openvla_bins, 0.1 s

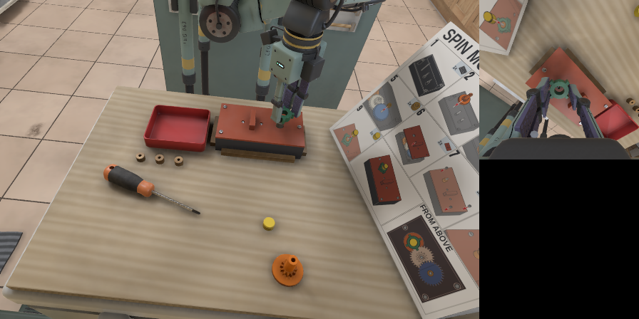R 93 -104 615, -7 63 77, -76 47 -45, 34. Base. Camera 516, 7 -63 -78

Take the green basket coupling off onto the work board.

132 139 117 128 128 128 59 128 128 128
